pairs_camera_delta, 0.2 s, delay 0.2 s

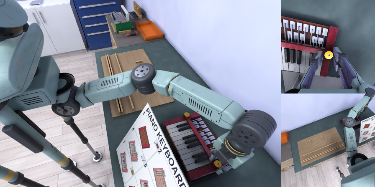R 279 250 527, 4 68 73, 47 63 -62, 31. Base. Camera 641, -4 -68 -73

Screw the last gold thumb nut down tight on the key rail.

position x=+0 y=+1 z=-1 rotation rx=-2.3 ry=-35.4 rz=-38.1 | base forward=+0 left=+0 turn_left=+0.0
